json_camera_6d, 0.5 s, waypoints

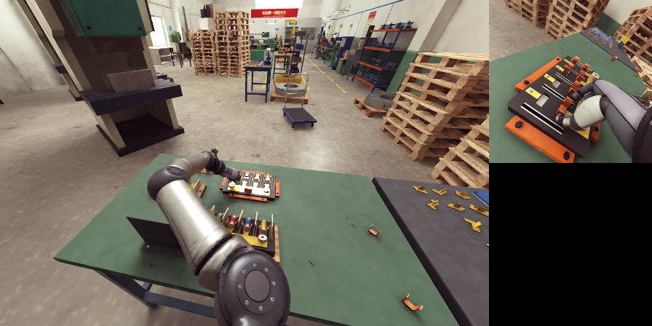R -52 80 819, 6 53 84, 98 12 -15, 15, tips 13 20 105, 13 57 106, 5 38 52, -9 36 47. Base. Head -80 38. Camera 1457, 0 -79 -62
{"arm": {"position": [-0.052, 0.080, 0.819], "rotation": [0.186, -0.838, 0.513, 0.980, 0.125, -0.152], "gripper": 0.015, "thumb": [0.013, 0.020, 0.105], "index": [0.013, 0.057, 0.106], "middle": [0.005, 0.038, 0.052], "ring": [-0.009, 0.036, 0.047]}, "base": [0.000, 0.000, 0.000], "head": [-1.396, 0.662]}

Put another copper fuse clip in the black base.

{"arm": {"position": [-0.051, 0.062, 0.804], "rotation": [0.186, -0.838, 0.513, 0.980, 0.124, -0.152], "gripper": 0.026, "thumb": [0.013, 0.012, 0.105], "index": [0.013, 0.065, 0.106], "middle": [0.005, 0.036, 0.059], "ring": [-0.009, 0.034, 0.052]}, "base": [0.000, 0.000, 0.000], "head": [-1.396, 0.662]}
